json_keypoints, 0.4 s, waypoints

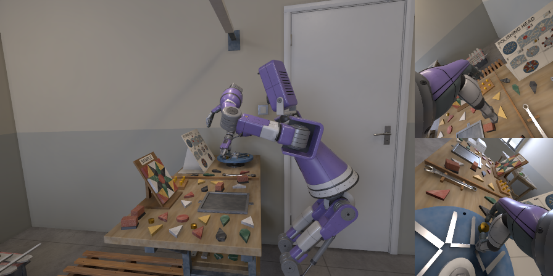R 478 -356 72, 0 0 -100, 36 93 0, 18, tips 17 24 106, 17 70 107, 6 44 74, -10 40 66. L 478 -79 343, 0 0 -100, -100 0 0, 96, tips 15 12 123, 21 -106 124, 4 -106 125, -13 -107 122. Base. Camera 228 1347 480, 22 -96 -15, -98 -21 -5
{"right": {"points": [477.5, -356.0, 192.1, 471.0, -374.1, 72.1, 484.8, -338.6, 72.0], "thumb": [16.6, 23.7, 106.3], "index": [16.9, 69.8, 107.3], "middle": [6.0, 43.6, 74.2], "ring": [-10.0, 39.8, 65.6]}, "left": {"points": [478.4, -78.7, 462.7, 420.5, -78.8, 342.7, 536.5, -78.8, 342.8], "thumb": [15.1, 12.0, 123.1], "index": [21.1, -105.7, 124.2], "middle": [4.0, -106.3, 125.3], "ring": [-12.5, -106.9, 121.6]}, "base": [0.0, 0.0, 0.000]}

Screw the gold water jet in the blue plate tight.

{"right": {"points": [477.0, -354.9, 191.6, 485.6, -371.6, 71.6, 468.3, -337.7, 71.7], "thumb": [16.5, 23.3, 106.1], "index": [16.7, 69.6, 107.2], "middle": [6.0, 43.7, 74.3], "ring": [-10.0, 39.8, 65.7]}, "left": {"points": [478.5, -78.6, 462.7, 420.6, -78.7, 342.7, 536.6, -78.7, 342.8]}, "base": [0.1, 0.1, 0.000]}
